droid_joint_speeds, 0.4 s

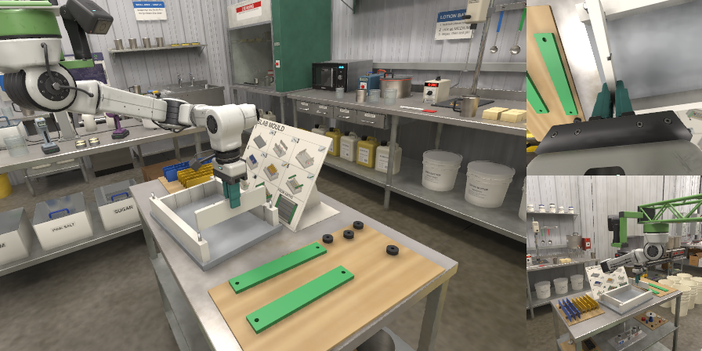R joints -27 68 91 108 -70 -96 -86, 681 -205 137, -1 0 -100, -11 99 0, 11. Torso joints 526. Base. Camera 385 -888 526, 46 79 -39, 85 -53 -7

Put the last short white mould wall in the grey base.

[-0.01, -0.05, 0.07, -0.03, 0.08, 0.07, 0.02, 1.00, -0.001, 0.000, 0.000, 0.000]
